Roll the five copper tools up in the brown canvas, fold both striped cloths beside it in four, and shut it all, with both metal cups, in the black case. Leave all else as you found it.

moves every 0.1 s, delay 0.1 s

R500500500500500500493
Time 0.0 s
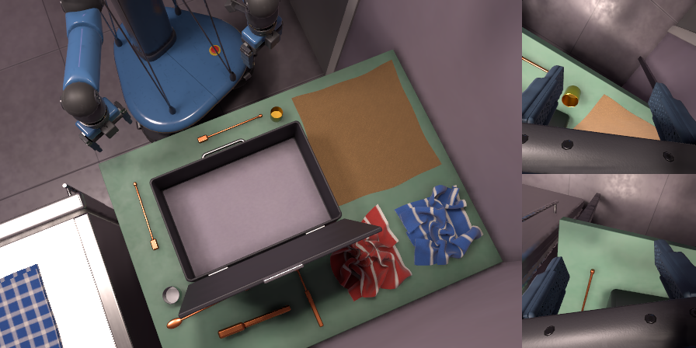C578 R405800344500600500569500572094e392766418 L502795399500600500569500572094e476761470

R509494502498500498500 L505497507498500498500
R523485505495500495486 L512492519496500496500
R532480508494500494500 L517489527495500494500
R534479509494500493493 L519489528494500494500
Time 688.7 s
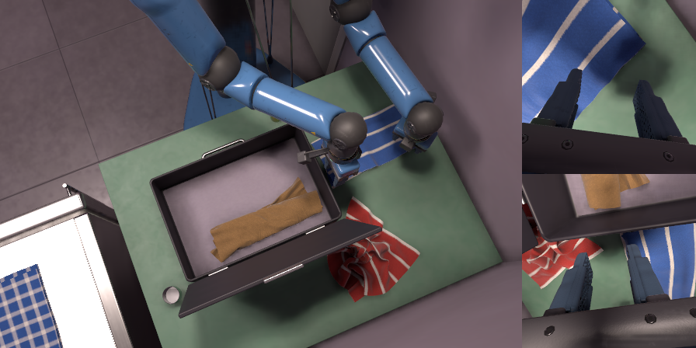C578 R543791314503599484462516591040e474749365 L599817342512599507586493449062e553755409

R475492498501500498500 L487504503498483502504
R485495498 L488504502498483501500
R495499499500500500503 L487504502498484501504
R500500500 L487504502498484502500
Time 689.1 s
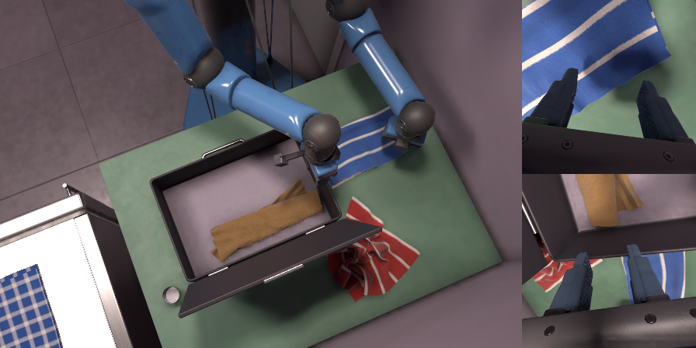C578 R535788312506599485462516591040e469751367 L593819343508599506596494474070e552755411

L487505503498483502504
L487504503498483501500
L487504503498483501504
L487504502498483502500
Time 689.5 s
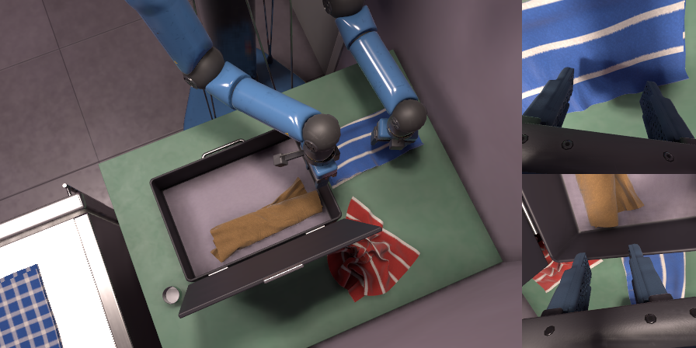C578 R535788312506599485463516591043e469751367 L588821345505600504600495500078e550756414

L487504502498484502504
L487504502498484501500
L487504502498483501504
L487504502498483502500
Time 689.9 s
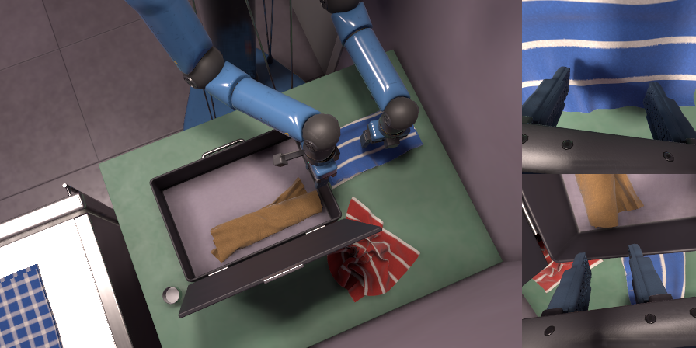C578 R535788313506599485463516591043e469751367 L582823345502600502597498525086e548756417

L487505503498485502500
L491508503499491501500
L496512502
L498514502
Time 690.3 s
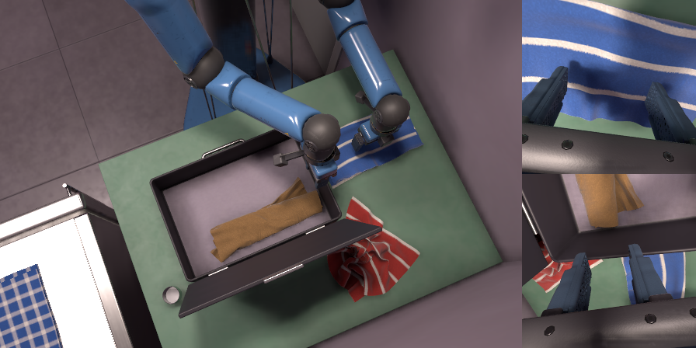C578 R535788313506599485463516591043e469751367 L577826346500600500590500543086e547756419

L498514502
L499510501500500500500
L500505500
L500503500
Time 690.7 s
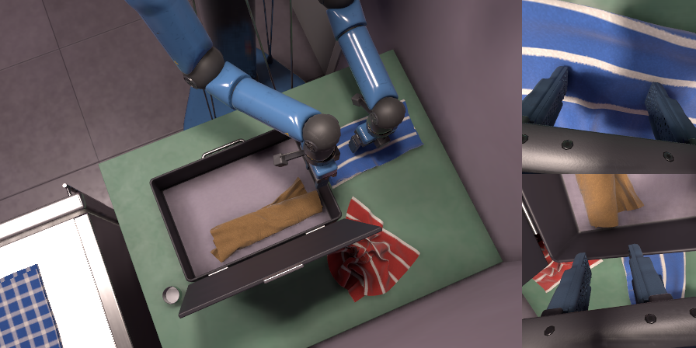C578 R535788312506599485463516591043e469751367 L577832347500600501590500543086e547756419

L500503500
L500502500
hold
hold
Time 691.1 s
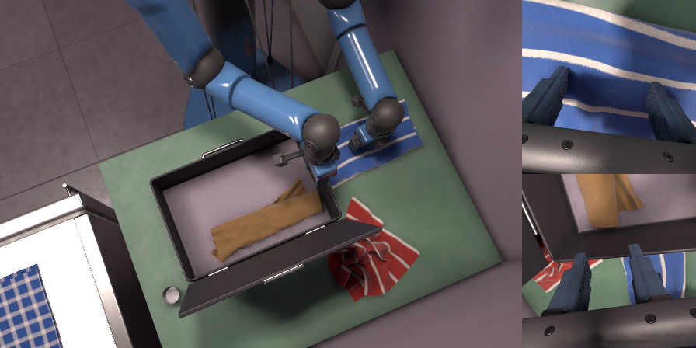C578 R535788313506599485463516591043e469751367 L577833347500600500590500543086e547756419

L499500503500505500500
L499500506500510500500
L499500507500512500500
L499500506500512500500
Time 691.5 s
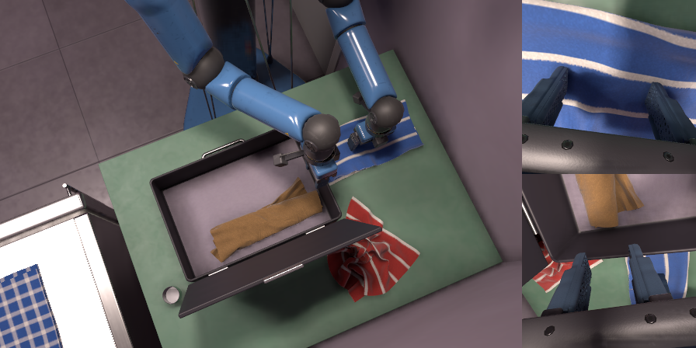C578 R535788313506599485463516591043e469751367 L576833349500600500595500531086e546756421

L499500506500512500500
L500500507500512500500
L500500506500512500500
L499500506500512500500
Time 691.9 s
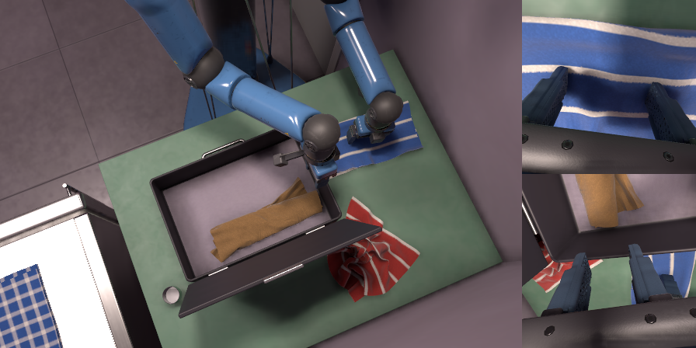C578 R535788313506599485463516591043e469751367 L576833352500600500599500513086e545756423

L499500506500513500500
L499500506500512500500
L499500506500512500500
L499500506500512500500
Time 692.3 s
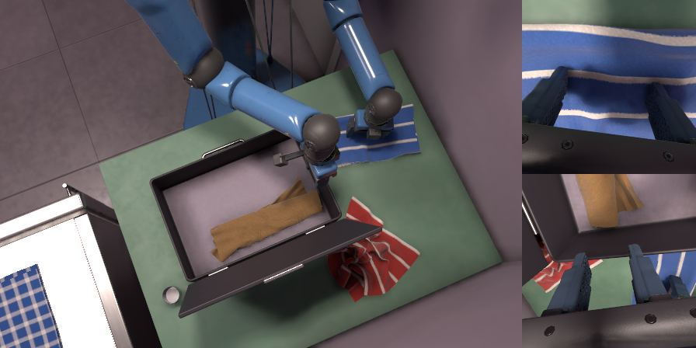C578 R535788313506599485463516591043e469751367 L576833354500600500600500493086e544756425

L499500507500512500500
L499500507500512500500
L499500505500512500500
L499500503500512500500
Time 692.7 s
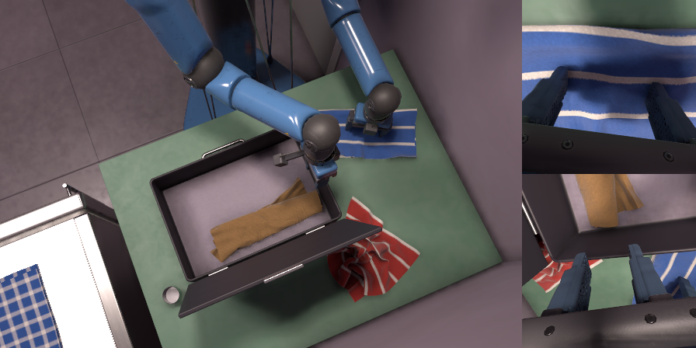C578 R535788313506599485463516591043e469751367 L575833357500600500597500475086e543756428

L499500502500512500500
L498500502500513500500
L498500503500513500500
L498500503500512500500
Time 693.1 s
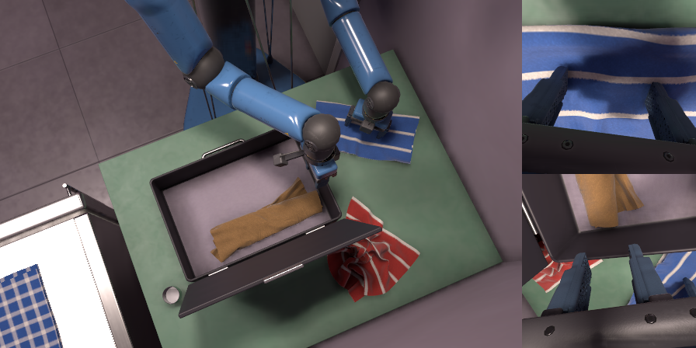C578 R535788312506599485463516591043e469751367 L575833358500600500590500456086e543756429

L499500502500512500500
L499500502500512500500
L499500503500512500500
L498500503500512500500
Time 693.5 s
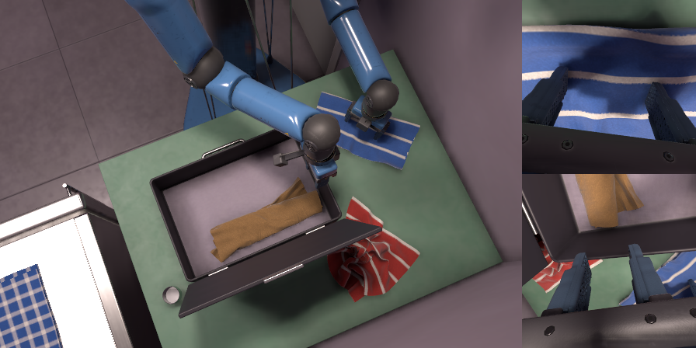C578 R535788313506599485463516591043e469751367 L574833359500600500580500440086e542756430

L498500502500512500500
L499500502500513500500
L499500503500513500500
L498500503500512500500
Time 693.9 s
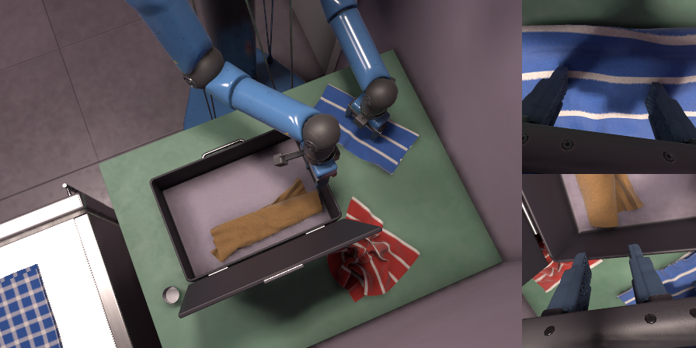C578 R535788313506599485463516591043e469751367 L574833360500600500567500426086e542756431

L498500503500512500500
L499500503500512500500
L499500502500512500500
L498500502500512500500
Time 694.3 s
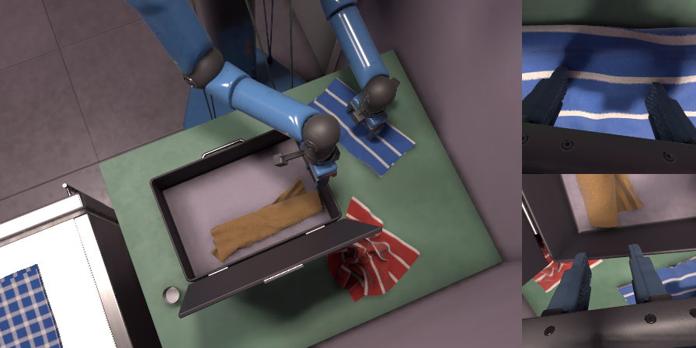C578 R535788313506599485463516591043e469751367 L573833361500600500552500415086e541756432

L498500502500512500500
L499500502500511500500
L499500502500507500500
hold
